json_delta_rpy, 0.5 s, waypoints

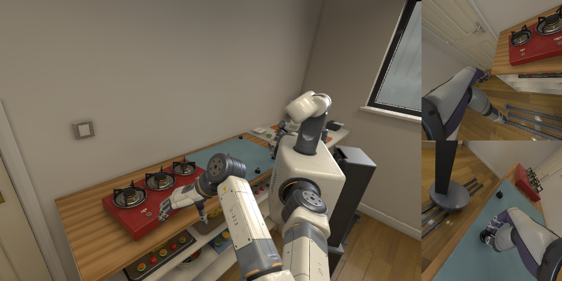R 54 -665 50, 1 3 -100, 49 87 4, 8, tips 15 34 124, 23 57 125, 6 57 125, -10 42 57, -22 41 52. L 399 300 292, 0 0 -100, -100 0 0, 96, tips 15 12 123, 21 -106 124, 4 -106 125, -13 -107 122, -28 -104 102. Base. Camera 255 729 754, 18 -89 -42, -97 -22 6

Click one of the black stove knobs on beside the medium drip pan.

{"right": {"position": {"x": 65.4, "y": 91.9, "z": 28.5}, "grip": 0.00, "thumb": {"thumb_x": 2.0, "thumb_y": 22.9, "thumb_z": -9.1}, "index": {"index_x": -1.8, "index_y": -11.1, "index_z": -5.3}, "middle": {"middle_x": 0.0, "middle_y": -10.0, "middle_z": -5.0}, "ring": {"ring_x": -1.0, "ring_y": 1.0, "ring_z": -1.0}, "little": {"little_x": 0.1, "little_y": 0.6, "little_z": -1.0}}, "left": {"position": {"x": 0.0, "y": 0.7, "z": -0.2}}, "base": {"forward": 0.1, "left": 0.1, "turn_left": 0.0}}
